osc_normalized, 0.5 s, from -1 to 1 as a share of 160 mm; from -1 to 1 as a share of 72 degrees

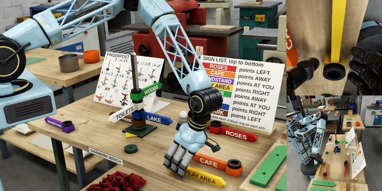R 553 -260 41, -12 32 -94, -94 -33 1, 61, tips 0 -43 176, 30 41 178, 0 41 179, -30 41 178. Base. Camera -79 -1100 711, 47 81 -36, 85 -53 -7

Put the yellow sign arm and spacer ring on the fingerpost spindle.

[-0.001, -0.002, -0.042, 0.000, 0.000, 0.000, 0.29, 0.000, 0.012, -0.004, 0.000, -0.005, -0.004, 0.000, -0.012, 0.001, 0.000, -0.008, 0.001, 0.000, 0.000, 0.000]
